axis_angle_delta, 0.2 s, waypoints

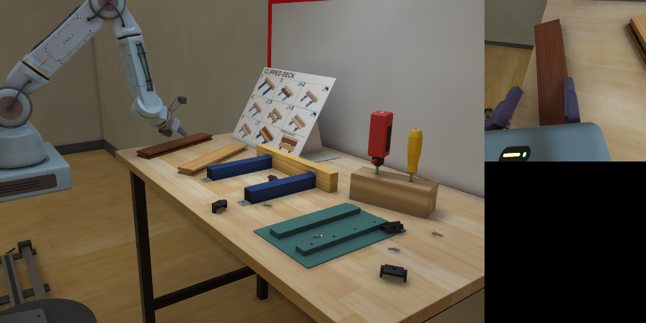R 584 -30 58, 75 27 -61, 34 -94 1, 72. Base. Camera -51 -1401 431, 52 80 -31, 84 -54 0

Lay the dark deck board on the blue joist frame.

position: 0.0 -0.3 -1.2; rotation: -0.32 0.82 -0.47 0.5
